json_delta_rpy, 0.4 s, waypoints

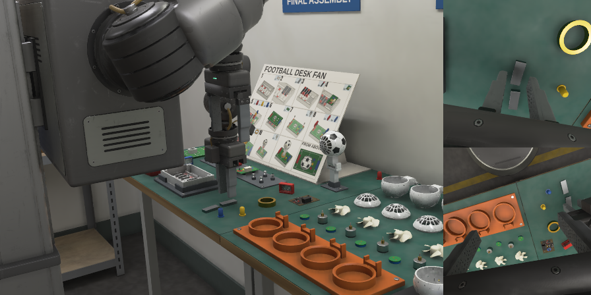R 315 37 218, 0 0 -100, 0 100 0, 110. L 373 189 37, 0 0 -100, 10 -100 0, 29. Base. Camera -164 -937 469, 41 87 -25, 90 -44 -6

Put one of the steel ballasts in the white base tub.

{"right": {"position": {"x": -0.1, "y": 0.4, "z": 0.0}}, "left": {"position": {"x": 0.6, "y": -1.1, "z": -19.5}, "rotation": {"roll": -0.1, "pitch": -0.2, "yaw": -0.6}}}
